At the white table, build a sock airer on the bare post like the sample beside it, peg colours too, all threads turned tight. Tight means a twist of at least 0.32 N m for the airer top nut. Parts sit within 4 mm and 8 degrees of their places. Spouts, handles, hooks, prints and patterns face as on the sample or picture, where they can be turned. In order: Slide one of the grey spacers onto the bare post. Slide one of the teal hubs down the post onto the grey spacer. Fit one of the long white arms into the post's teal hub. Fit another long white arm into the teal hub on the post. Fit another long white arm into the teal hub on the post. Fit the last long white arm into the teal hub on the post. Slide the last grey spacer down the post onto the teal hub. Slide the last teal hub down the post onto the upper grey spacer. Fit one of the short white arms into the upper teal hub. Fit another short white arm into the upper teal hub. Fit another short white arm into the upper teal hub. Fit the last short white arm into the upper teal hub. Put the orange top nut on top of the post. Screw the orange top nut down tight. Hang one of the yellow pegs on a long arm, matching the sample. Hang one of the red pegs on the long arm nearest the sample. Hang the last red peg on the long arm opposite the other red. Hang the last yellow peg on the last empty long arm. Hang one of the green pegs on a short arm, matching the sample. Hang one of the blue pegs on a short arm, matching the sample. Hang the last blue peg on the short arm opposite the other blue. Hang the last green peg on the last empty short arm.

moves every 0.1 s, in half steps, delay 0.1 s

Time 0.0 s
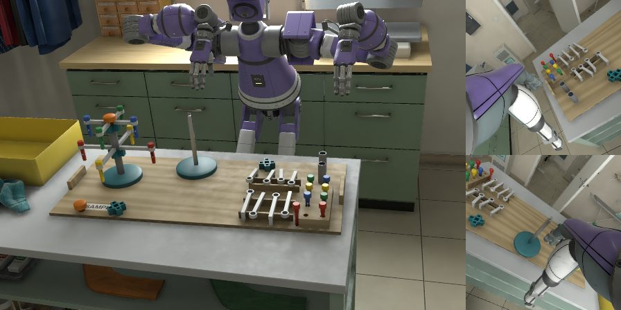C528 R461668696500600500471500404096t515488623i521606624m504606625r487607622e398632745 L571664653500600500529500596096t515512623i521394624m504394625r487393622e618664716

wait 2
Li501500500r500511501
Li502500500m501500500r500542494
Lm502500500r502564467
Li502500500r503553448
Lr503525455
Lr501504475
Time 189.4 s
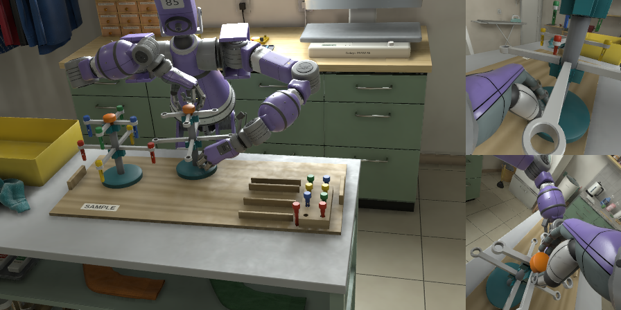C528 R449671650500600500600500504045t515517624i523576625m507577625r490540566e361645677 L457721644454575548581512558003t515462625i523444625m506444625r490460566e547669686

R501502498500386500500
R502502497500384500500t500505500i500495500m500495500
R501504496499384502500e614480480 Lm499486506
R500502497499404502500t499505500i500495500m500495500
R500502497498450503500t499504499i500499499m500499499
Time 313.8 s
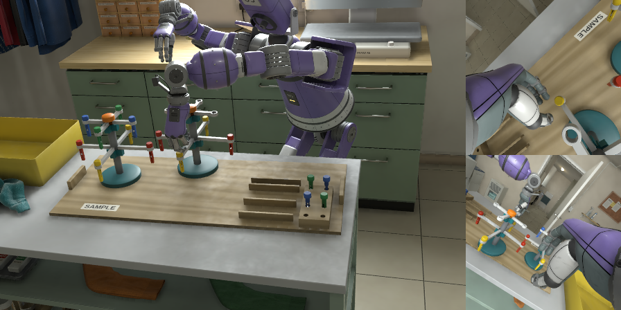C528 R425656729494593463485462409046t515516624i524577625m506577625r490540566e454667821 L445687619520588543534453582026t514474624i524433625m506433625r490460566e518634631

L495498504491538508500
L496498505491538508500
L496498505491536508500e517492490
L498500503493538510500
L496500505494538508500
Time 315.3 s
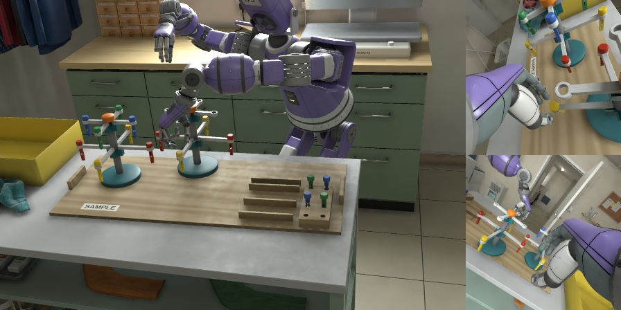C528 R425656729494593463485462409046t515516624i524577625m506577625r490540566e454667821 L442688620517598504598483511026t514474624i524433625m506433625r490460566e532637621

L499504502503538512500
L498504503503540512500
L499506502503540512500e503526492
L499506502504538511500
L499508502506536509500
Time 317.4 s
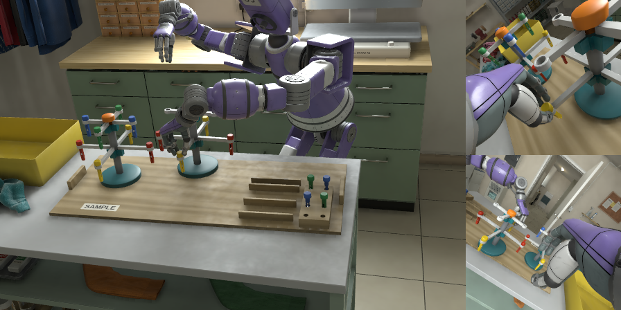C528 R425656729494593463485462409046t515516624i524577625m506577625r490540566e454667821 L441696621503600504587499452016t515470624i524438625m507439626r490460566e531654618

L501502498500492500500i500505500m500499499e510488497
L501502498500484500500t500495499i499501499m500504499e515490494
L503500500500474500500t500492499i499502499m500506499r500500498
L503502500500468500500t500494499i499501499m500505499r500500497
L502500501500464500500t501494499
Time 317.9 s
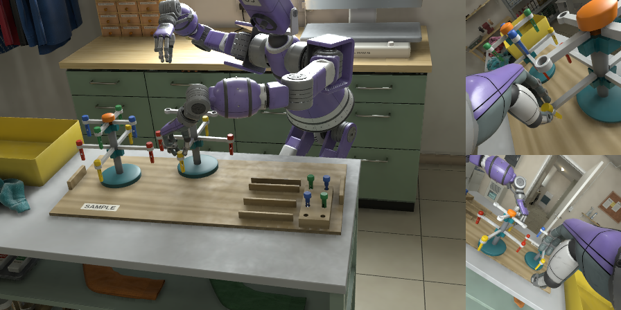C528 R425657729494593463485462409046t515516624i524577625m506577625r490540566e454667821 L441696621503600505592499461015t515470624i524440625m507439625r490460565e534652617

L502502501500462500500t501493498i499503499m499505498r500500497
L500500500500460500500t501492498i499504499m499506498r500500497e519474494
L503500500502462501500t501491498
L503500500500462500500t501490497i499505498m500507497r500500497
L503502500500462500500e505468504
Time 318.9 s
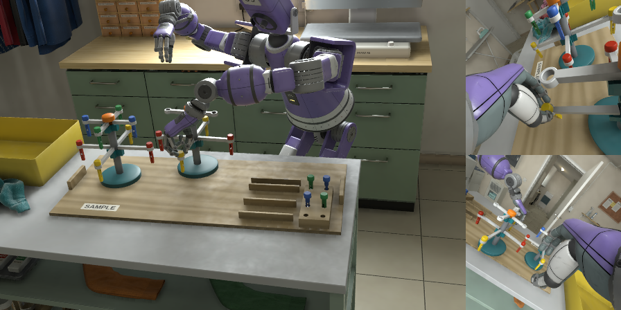C528 R425656729494593463485462409046t515516624i524577625m506577625r490540566e455667821 L441696621499600505597500525014t515469624i523440625m506440625r490459557e540640617

L500502500500496500500
Lt500490497i500504499r499499499
hold
Lt500492498i500503499m500505498
L500500500t500498500i499501500m500502500r501500500
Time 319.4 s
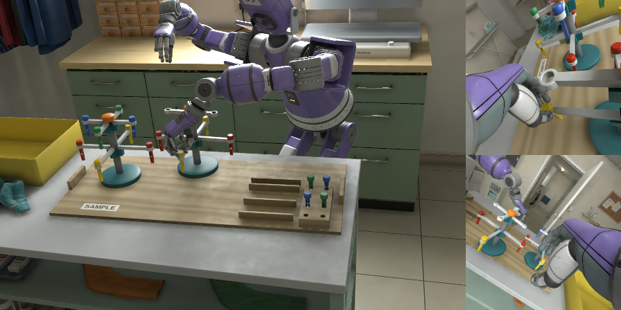C528 R425656729494593463485462409046t515516624i524577625m506577625r490540566e455667821 L442696621498600504595500530014t515469624i524440625m506440625r490457556e540640617

Lt500501500i499500500m500499500r501501501
Lt500502500i499499500
L500500500t500502500i500498500m500498500
Lt500503500i500497500m500498500
L500500500501502498500t500506500i500493500m500492500r500500501
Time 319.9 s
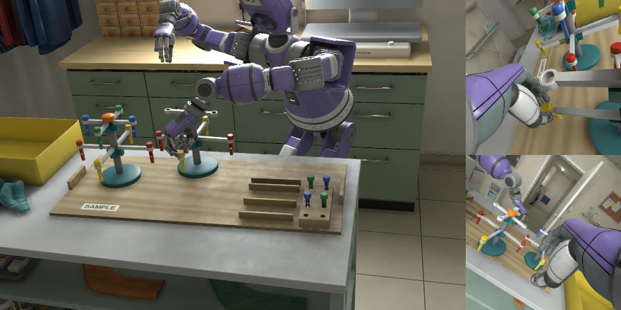C528 R425656729494593463485462409046t515516624i524577625m506577625r490540566e455667821 L442696621499600505596500530018t515471624i523438625m506438626r490458557e540640617

L502508501501506498500i500492500m500491500r500501505
L502516501500512500500m500493500r500501505
L502520501502514501500r500501506
L500518500502514501500t500496500i500503500m500504500r500501506
Lt500495500i500505500m500506500
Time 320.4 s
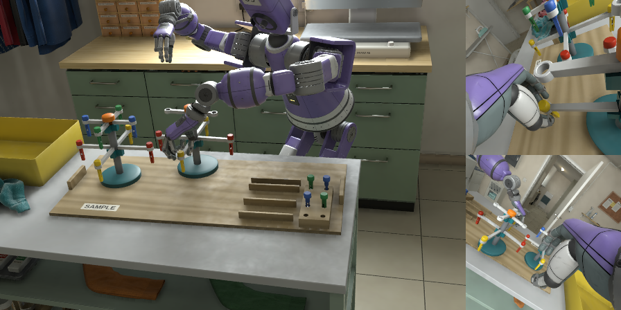C528 R425656729494593463485462409046t515516624i524577625m506577625r490540566e455667821 L442699622499600506598499522032t515477624i523430625m506429626r490460563e540642616

L500506500
Lt500496500i500505500m500506500
Lt500497500i500505500m500506500
Lt500497500i500505500m500501499
Lt500501500i500505500m500499499
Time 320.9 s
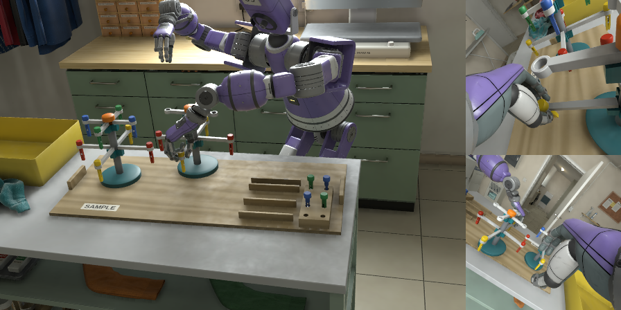C528 R425656729494593463485462409046t515516624i524577625m506577625r490540566e455667821 L442700621499600506598500519019t515471624i524437626m506437626r490460566e540644616

Lt500497500i500501500m500503499r500500499
Lt500493498i499502499m500506499r500499498
Lt500493498m500505499r500500497
Li500503499r500500497
Lt501493498i500503499m500505498r500500497
Lr500500497
Lr500500497
L500494500t501492498m499505498r500500497
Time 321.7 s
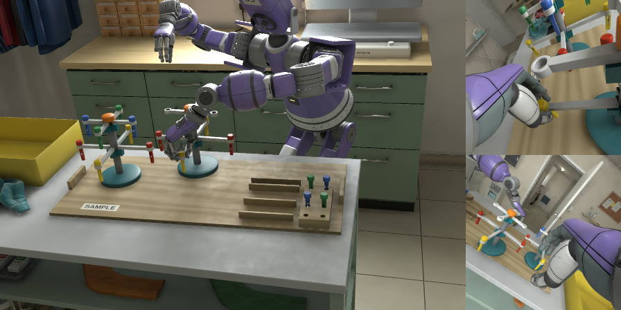C528 R425656729494593463485462409046t515516624i524577625m506577625r490540566e455667821 L442700621499600506598500519017t515470624i524438625m507438625r490460561e540644616

L502490501i499503499r500500497
Lr500499497
L500498500t500494499m500504499r500499499
Lt500498500i500501500m500501500r500500501
Lt500501500i500499500m500499500
Li500498500m500498500
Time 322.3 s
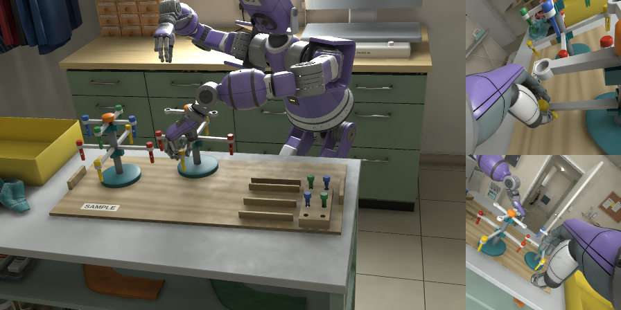C528 R425656729494593463485462409046t515516624i524577625m506577625r490540566e455667821 L442699621499600506598500519018t515471624i523438625m506438625r490459558e541643616

Lt500502500i500498500m500498500
Lt500502500i500497500m500497500
Lt500506500i500493500m500493500r500500502
Lt500504500r500500504
Lr500500505
Lr500500505
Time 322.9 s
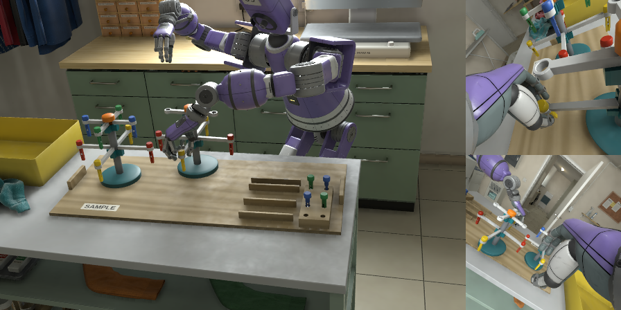C528 R425656729494593463485462409046t515516624i524577625m506577625r490540566e455667821 L442699621499600506598499520031t515477624i523431625m506430625r490460562e541643616

hold
hold
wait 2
L500496500
L500482500e500488503
L500466500e501476506
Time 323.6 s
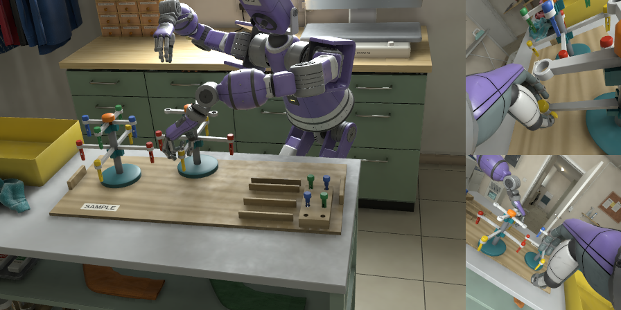C528 R425656729494593463485462409046t515516624i524577625m506577625r490540566e455667821 L442699622499600506598499519032t515477624i523430625m506429625r490460566e541643616

L500458500e501478506
L500460500
L500476500
L500488500
hold
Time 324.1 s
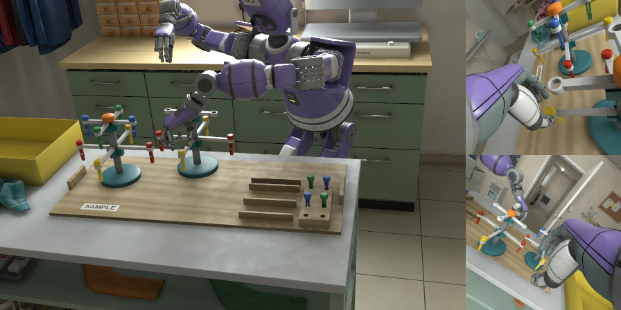C528 R425656729494593463485462409046t515516624i524577625m506577625r490540566e454667821 L442690621499600506598499520032t515477624i523430625m506429625r490460566e541639617

hold
L512494497500502500500t500497500i500502500m500503500
L530486490498506499500t500496500i500501500m500502500
L558486483498510499500t500498500i500501500m500502500
L583494479498514499500t500497500i500501500m500502500
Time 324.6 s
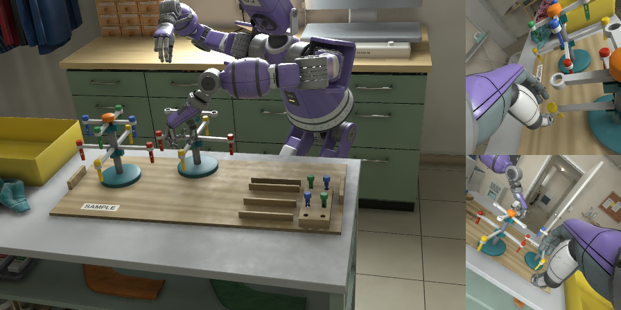C528 R425656729494593463485462409046t515516624i524577625m506577625r490540566e454667821 L446688620500600505599499517028t515474624i523431625m506431625r490460566e544638616

L600502472500516500500t500501500m500501500e598512478
L610506470500518500500e609514484
L609510471498518499500t500501500
L598512476498518499500
L580512480498514499500
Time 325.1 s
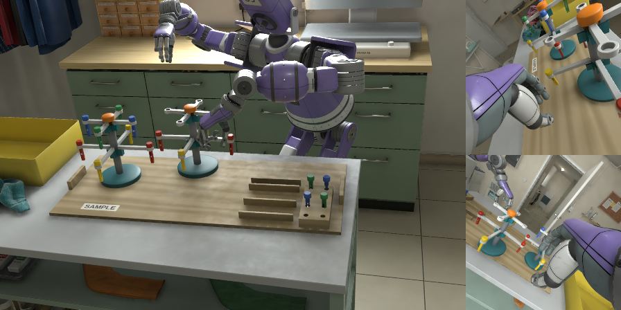C528 R425656729494593463485462409046t515516624i524577625m506577625r490540566e455667821 L472689614500600503600500502027t515474624i523432625m506433625r490460566e568642612

L566512482498510499500
L567512480500510500500
L580516477500512500500
L595518473498514499500
L604520470498514499500
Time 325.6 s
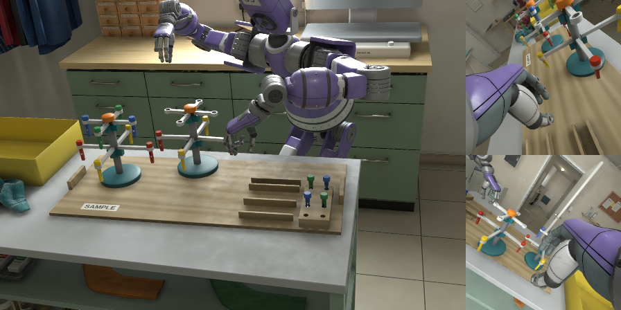C528 R425656729494593463485462409046t515516624i524577625m506577625r490540566e454667821 L492693608500600502600500491027t515474624i523432625m506433625r490460566e587649614

L610522470498516499500
L610524470498516499500
L613526469498516499500
L610526470500516500500
L603526472500516500500
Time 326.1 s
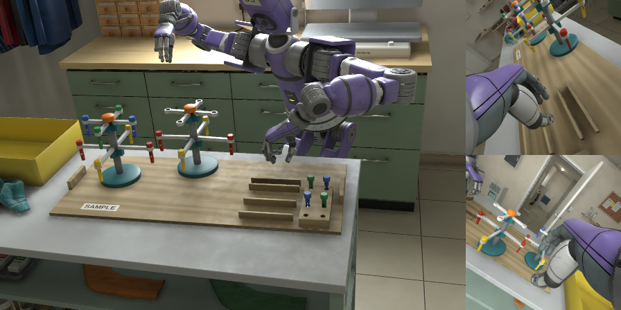C528 R425656729494593463485462409046t515516624i524577625m506577625r490540566e455667821 L521699601500600501597500478027t515474624i523432625m506433625r490460566e608656622

L592526474498514499500
L570528480498512499500
L545524486498508499500
L523516492
hold
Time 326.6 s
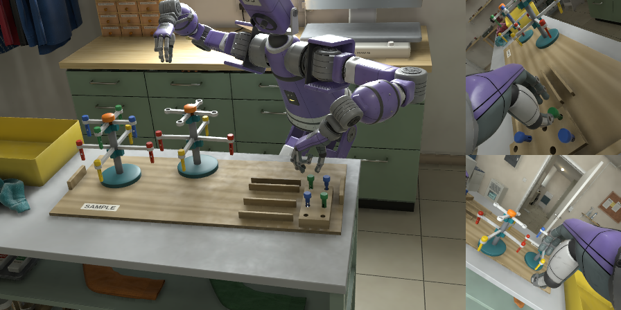C528 R425656729494593463485462409046t515516624i524577625m506577625r490540566e454667821 L540705596500600500595500468027t515474624i523432625m506433625r490460566e618660630

hold
hold
hold
L500508500
L500518500
L500524500503500500500
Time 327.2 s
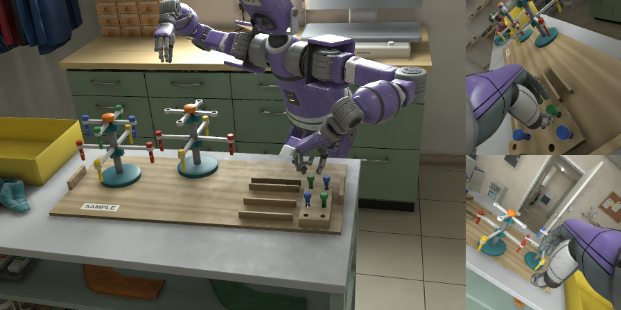C528 R425656729494593463485462409046t515516624i524577625m506577625r490540566e454667821 L540707595500600500595499468027t515474624i523432625m506433625r490460566e619660630

L500522500
L500516500500500500500
L500510500t500497500i500502500m500503500
Lt500495500i500504500m500505500
L500502500i500504500m500505500
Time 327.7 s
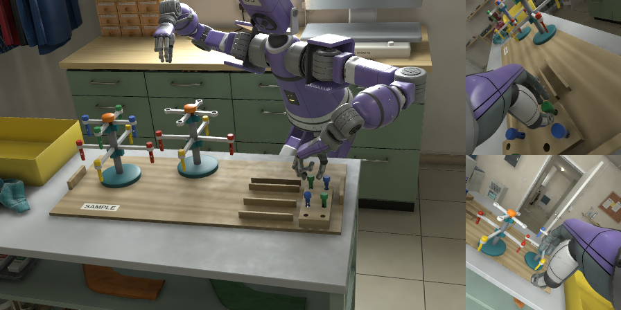C528 R425656729494593463485462409046t515516624i524577625m506577625r490540566e454667821 L540711595500600500595500468025t515473624i523433625m506434625r490460566e618660630

L500502500t500496500i500504500m500505500
Lt500496500i500504500m500505500
Lt500501500i500505500m500505500
Lt500499500i500501500m500501500
Lt500494498i500501499m500502498
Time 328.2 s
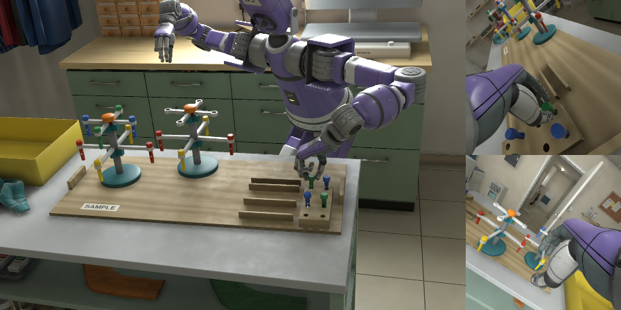C528 R425656729494593463485462409046t515516624i524577625m506577625r490540566e454667821 L540711596500600500595500468016t515471625i524438626m506440626r490460566e618660630

Lt501488497i500502499m500503498r500500497
Lt501487496i499504498m500505497
hold
L500496500i499505499m500506498r500500497
L500476500t500490497
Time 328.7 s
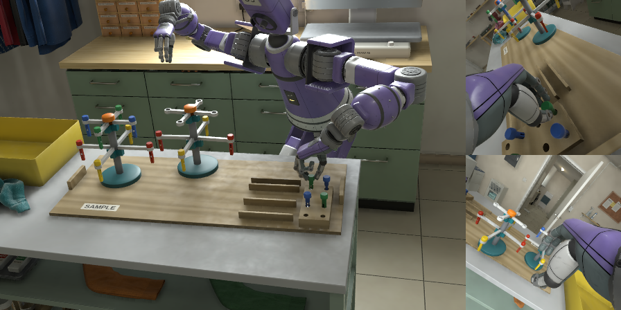C528 R425656729494593463485462409046t515516624i524577625m506577625r490540566e454667821 L540711595501600500595500468014t516468624i523437625m506440625r490460563e618660630

L499454502i499506499r500500497
L496448502500498500500r500500497
L490454503500496500500
L470454510500488500500r500499497
L450454517500480500500
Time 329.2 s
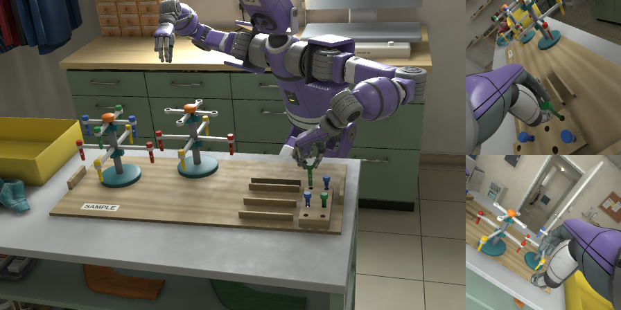C528 R425656729494593463485462409046t515516624i524577625m506577625r490540566e454667821 L539701596500600500595500470014t516468624i523438625m506440625r490460558e618659630

L427446525500470500500
L413440530502464501500r499499499
L402438534502462501500
L405442534502462501500
L405442534500460500500e436466465
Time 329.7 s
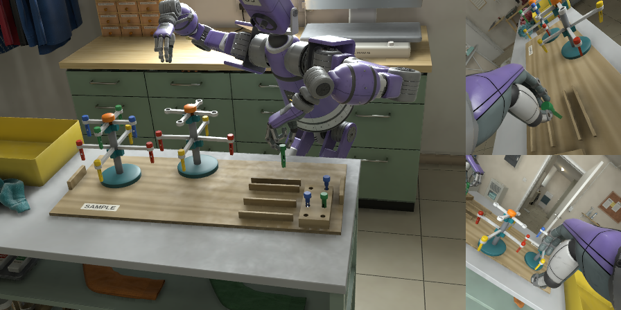C528 R425656729494593463485462409046t515516624i524577625m506577625r490540566e454667821 L518686603501600501600499498014t516468624i523438625m506440625r490458556e611656624

L404442536500458500500e426458465
L401442536502458501500e414448468
L401446536502460501500
L399444535500460500500
L402446534500460500500
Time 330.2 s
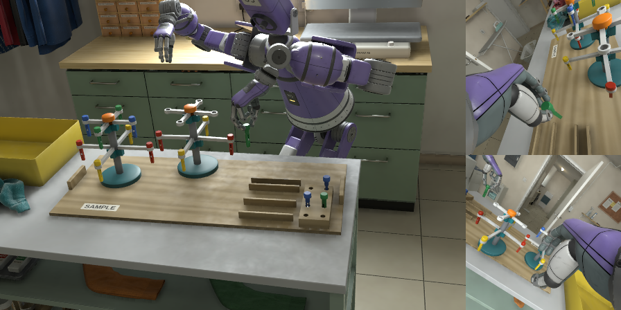C528 R425656729494593463485462409046t515516624i524577625m506577625r490540566e454667821 L492671612501600501594499533014t516468624i523438625m506440625r489458556e590645615

L401446536500458503500
L401446536500458503500
L401446536500460500500e380434528
L401446536500460500500e380434541
L405452534499462502500e387448548
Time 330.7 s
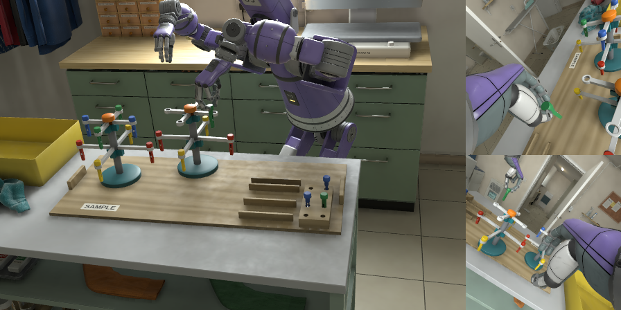C528 R425656729494593463485462409046t515516624i524577625m506577625r490540566e454667821 L467657620500600501576499565014t516468624i523438625m506440625r489458556e559629616

L409460532499464502500e391456556
L421480529500470500500
L435498524500476500500
L452520517499480502500
L471528509499484502500
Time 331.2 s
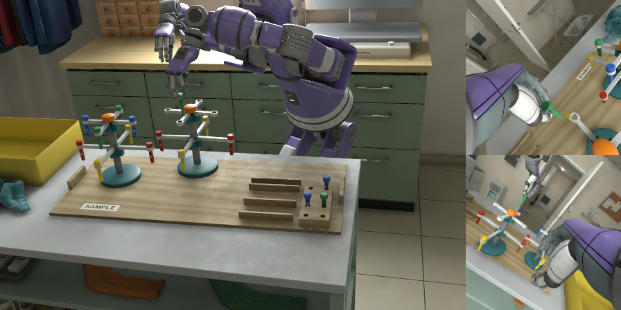C528 R425656729494593463485462409046t515516624i524577625m506577625r490540566e454667821 L446651628500600501555499583014t516468624i523438625m506440625r489458556e533620629

L490520503
hold
hold
L500500500
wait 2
L500500510
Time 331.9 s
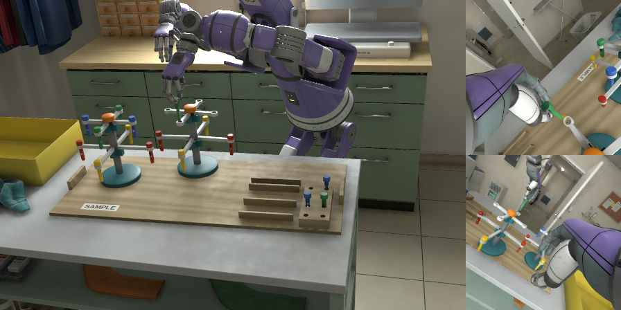C528 R425656729494593463485462409046t515516624i524577625m506577625r490540566e454667821 L443655628499600501551500586014t516468624i523438625m506440625r489458556e529621631

L499502522
L498504526
L498506523497500500500
L498508513
L499510502500500500500
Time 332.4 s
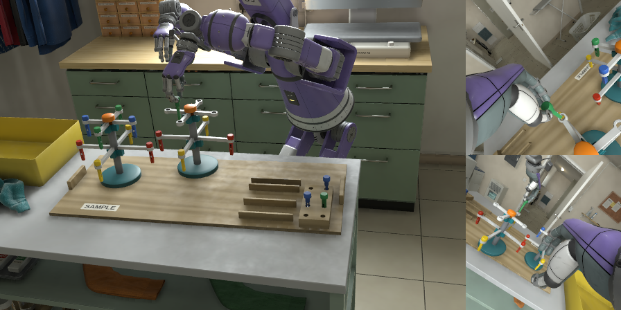C528 R425656729494593463485462409046t515516624i524577625m506577625r490540566e454667821 L443655633499600500551501586014t516468624i523438625m506440625r489458556e528621632

L501512496
L500512493
L500512497
L500512500
hold
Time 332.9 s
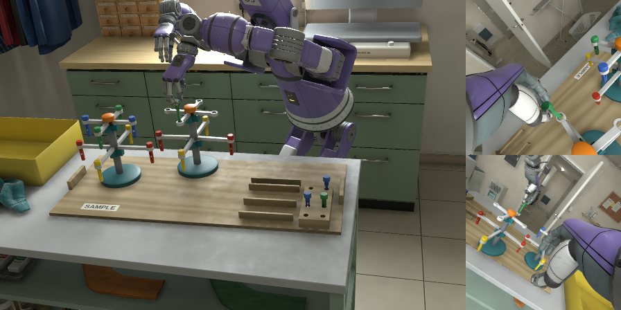C528 R425656729494593463485462409046t515516624i524577625m506577625r490540566e454667821 L443658633499600500551501586014t516468624i523438625m506440625r489458556e528622631

hold
hold
L500522500500508500500e509504492
L500544500500518500500
L500556500500524500500
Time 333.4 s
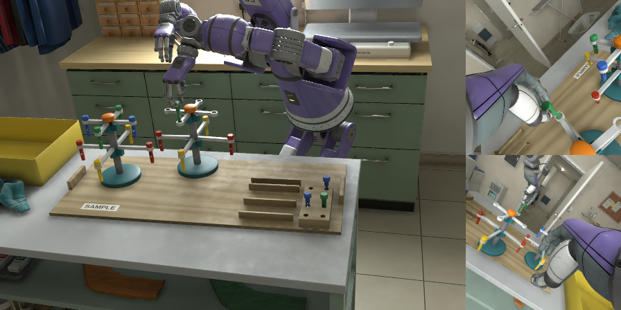C528 R425656729494593463485462409046t515516624i524577625m506577625r490540566e454667821 L443661633499600500552501585014t516468624i523438625m506440625r489458556e528623630

L503556500500526500500t499491498r500499500
L506540499500518500500
L510520497500508500500
hold
L504502501
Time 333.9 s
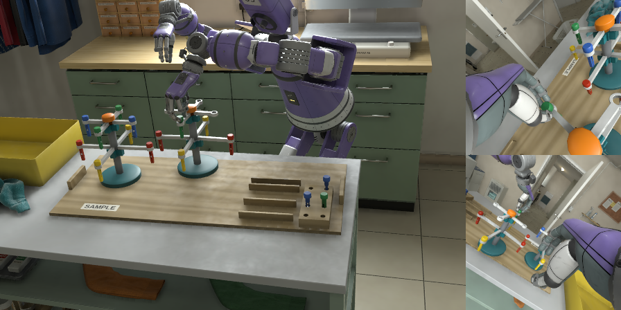C528 R425656729494593463485462409046t515516624i524577625m506577625r490540566e455667821 L444672633499600500566501575014t515468624i523438625m506440625r489457556e532629625

hold
L500502500
Lt500492498i500504498m500504498
L500498500500502500500t500497499i500501499m500501499
Lt500501500i500499500m500499500
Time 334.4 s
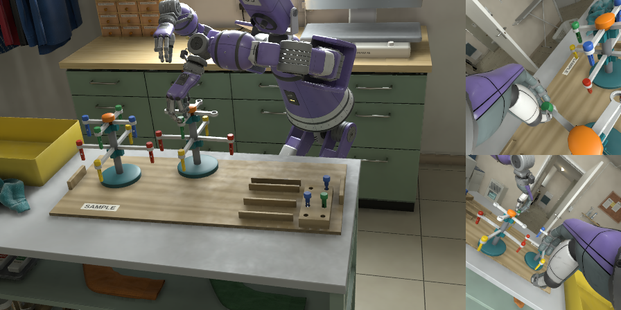C528 R425656729494593463485462409046t515516624i524577625m506577625r490540566e455667821 L444672632499600500566501575014t515468624i523438625m506440625r489457556e532629624

Lt500501500i499498500m500499500
Lt500502500i500498500m500498500
L500496500t500502500i500497500m500497500
L501490498t500505500i500495500m500493500r500501501
L503474500500498500500t500504500i500497500m500495500r500501505
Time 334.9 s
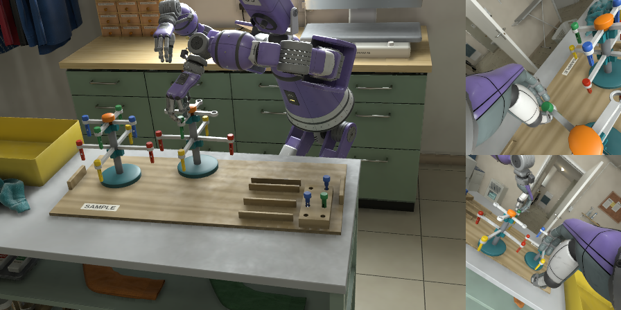C528 R425656729494593463485462409046t515516624i524577625m506577625r490540566e455667821 L444672632499600500567501575020t515471624i523435625m506437625r489457556e533629624

L508462496500496500500r501503507
L522464487500492500500r501502507e519478502
L537474473500488500500r500501505
L555494463500484500500r500500503
L565510456500482500500
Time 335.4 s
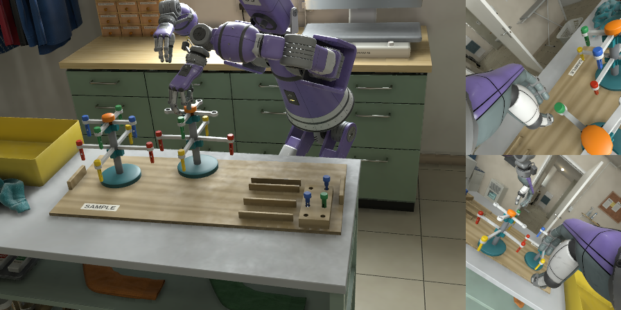C528 R425656729494593463485462409046t515516624i524577625m506577625r490540566e455667821 L449664630499600500562501578027t515474624i523432625m506432625r490460564e536625624

L579526447500480500500r500500501
L585538443501478498500e573516472
L590544440501476498500e576520474
L591544438501474498500e580524477
L590544440500474500500e577530480
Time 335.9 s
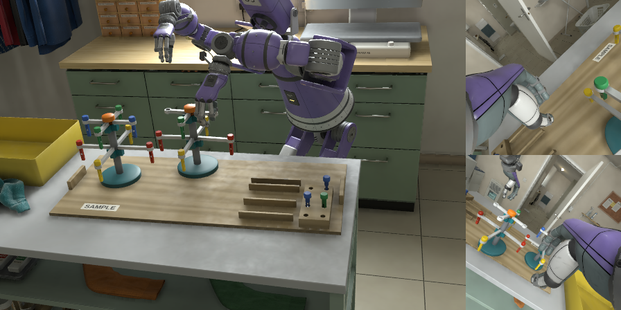C528 R425657729494593463485462409046t515516624i524577625m506577625r490540566e454667821 L469671616499600500547501588027t515475624i523432625m506432625r490460566e554629617

L591546438500474497500e576532484
L591544438500476497500e577532490
L591544438501476498500e576534494
L590542440500476500500e576536499
L590544440498476499500e572534504
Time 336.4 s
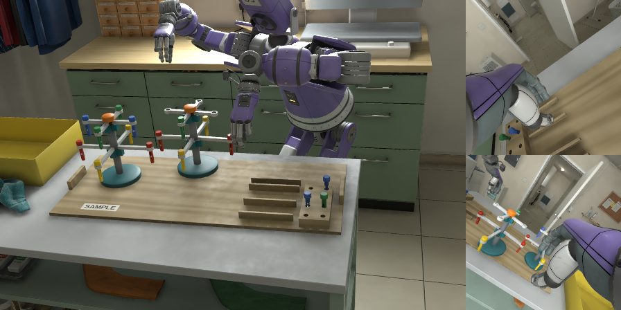C528 R425656729494593463485462409046t515516624i524577625m506577625r490540566e454667821 L493682601499600500526500597027t515475624i523432625m506432625r490460566e575637614

L591546438498476499500
L591546438500474500500
L590546440501476498500
L590548440501476498500
L585546443498478499500
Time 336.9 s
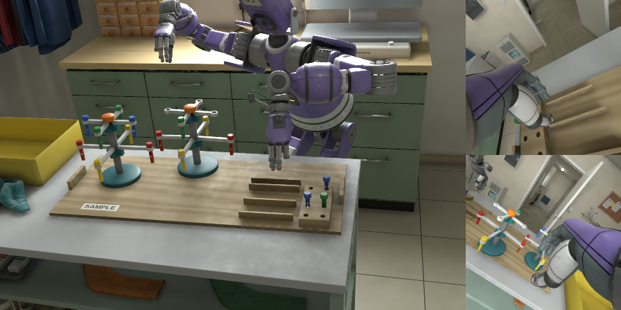C528 R425656729494593463485462409046t515516624i524577625m506577625r490540566e454667821 L516694585500600500504500600027t515475624i523432625m506432625r490460566e594647616

L575546449498478499500
L557540460498484499500
L536530475500490500500
L518516489
hold
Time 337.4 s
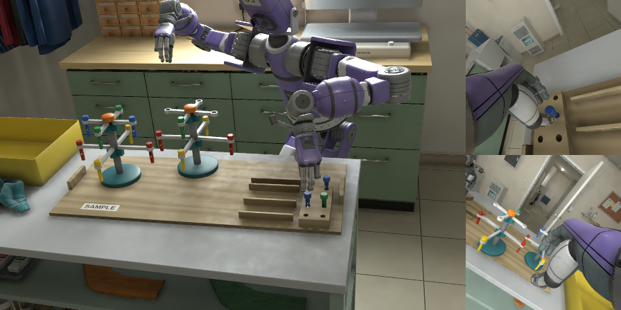C528 R425656729494593463485462409046t515516624i524577625m506577625r490540566e454667821 L533705574500600500488500599027t515475624i523432625m506432625r490460566e604654620

L500500500
hold
L500502500
L500510500
L500518500e497498500
L500524500e497498500
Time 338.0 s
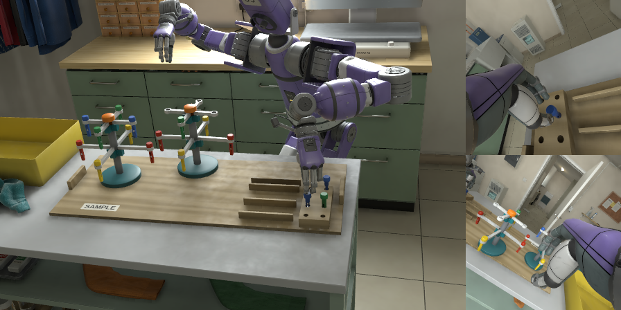C528 R425656729494593463485462409046t515516624i524577625m506577625r490540566e454667821 L534706573500600500488500599027t515475624i523432625m506432625r490460566e604655620

L500522500
L502516501
L500508500t500497500i500502500m500503500
L500504500t500495500i500504500m500505500
L500504500t500495500m500505500
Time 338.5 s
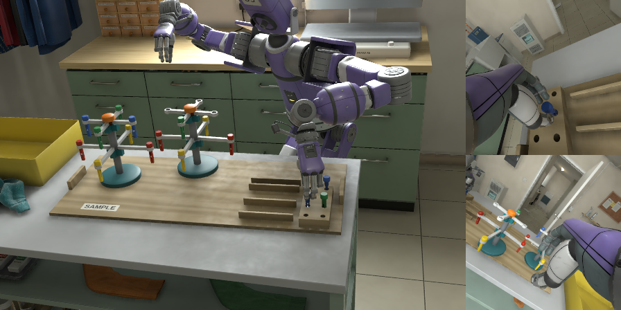C528 R425656729494593463485462409046t515516624i524577625m506577625r490540566e454667821 L534711573500600500488500599027t515474624i523433625m506433625r490460566e604655620

Lt500495500i500504500m500505500
Lt500496500i500504500m500505500
Lt500498500i500504500m500503500
Lt500500499i500502500m500500499
Lt501494498m500503498
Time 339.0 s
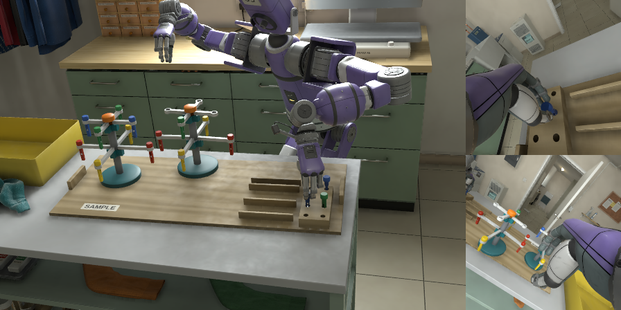C528 R425656729494593463485462409046t515516624i524577625m506577625r490540566e454667821 L534711573500600500488500599016t515470625i524438625m507439626r490460566e604655620

Lt501489497i500502499m500505498r500500498
Lt501488497i499503499r500500497
Lt501491498
L500496500r500500497
L500476500m499505498r500500497
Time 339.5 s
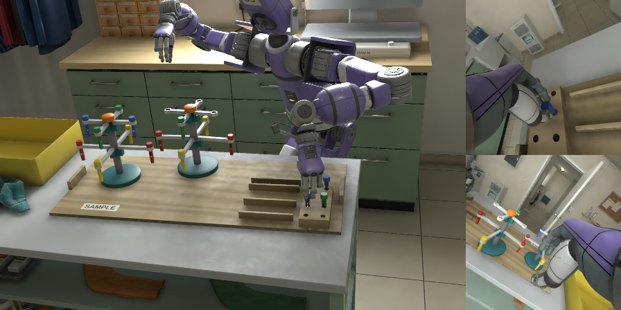C528 R425656729494593463485462409046t515516624i524577625m506577625r490540566e454667821 L534711573500600500488500599015t515468624i524438625m507439626r490460563e604655620

L499454502
L496444505r500500497
L490446510t500491498i500504499
L475442527r500499497
L461438543501502498500
